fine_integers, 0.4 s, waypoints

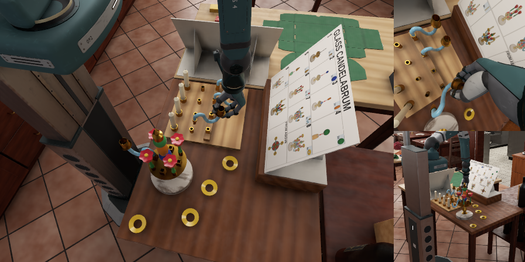R 423 75 164, -55 -20 -81, 76 28 -58, 20, tips 16 30 124, 24 64 125, 6 65 125. Base. Camera 474 -380 799, -15 50 -86, 98 21 -5
42335,7532,16364,-15471,-22110,7164,1955,1555,3021,12393,2360,6422,12509,620,6530,12523,0,0,0

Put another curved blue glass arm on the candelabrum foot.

37378,6307,18385,-10146,-26510,8433,512,1627,3709,12251,2250,5967,12397,611,6076,12389,16,0,1
